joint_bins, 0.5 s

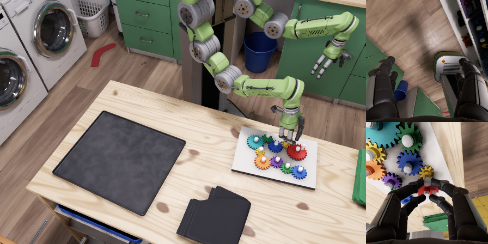R joints -13 18 27 78 128 137 38, 603 -72 82, 25 6 -97, -24 97 0, 12, tips 18 -13 147, 18 16 147, -18 11 145, -18 -10 146. L joints 26 -35 89 63 71 -161 136, 397 350 97, 0 0 -100, 0 -100 0, 126, tips 18 74 147, 18 -74 147, -18 -74 147, -18 74 147. Torso joints 641. Base. Camera 1037 -808 1148, -55 30 -78, 52 85 -4

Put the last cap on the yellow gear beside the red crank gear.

129 128 122 129 135 119 134 0 128 128 128 128 128 128 128 128 128 128 128 128 128 128 128 128 128 128 128 255 128 128 128 128 128 128 128 128 128 128 128 128 128 128 128 128
